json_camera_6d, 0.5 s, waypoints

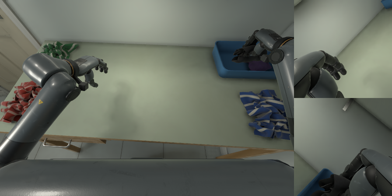R 438 -221 592, -4 8 100, -9 -99 7, 12, tips 11 19 123, 23 46 123, 6 49 125, -13 48 122. L -198 -87 554, 6 36 93, -34 88 -32, 54, tips 17 -11 123, 27 -82 125, 6 -82 124, -16 -82 121. Base. Head 0 60. Camera 1369, 0 -50 -87
{"right": {"position": [0.438, -0.221, 0.592], "rotation": [-0.995, 0.090, -0.049, -0.094, -0.993, 0.073], "gripper": 0.012, "thumb": [0.011, 0.019, 0.123], "index": [0.023, 0.046, 0.123], "middle": [0.006, 0.049, 0.125], "ring": [-0.013, 0.048, 0.122]}, "left": {"position": [-0.198, -0.087, 0.554], "rotation": [0.938, 0.299, -0.175, -0.341, 0.885, -0.317], "gripper": 0.054, "thumb": [0.017, -0.011, 0.123], "index": [0.027, -0.082, 0.125], "middle": [0.006, -0.082, 0.124], "ring": [-0.016, -0.082, 0.121]}, "base": [0.000, 0.000, 0.000], "head": [0.000, 1.051]}

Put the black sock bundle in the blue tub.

{"right": {"position": [0.454, -0.214, 0.653], "rotation": [-1.000, -0.017, 0.016, 0.020, -0.986, 0.166], "gripper": 0.000, "thumb": [0.020, 0.053, 0.114], "index": [0.022, 0.032, 0.116], "middle": [0.006, 0.039, 0.120], "ring": [-0.012, 0.043, 0.119]}, "left": {"position": [-0.197, -0.087, 0.554], "rotation": [0.938, 0.299, -0.176, -0.341, 0.885, -0.317], "gripper": 0.054, "thumb": [0.017, -0.011, 0.123], "index": [0.026, -0.082, 0.124], "middle": [0.006, -0.081, 0.124], "ring": [-0.016, -0.082, 0.121]}, "base": [0.000, 0.000, 0.000], "head": [0.000, 1.050]}
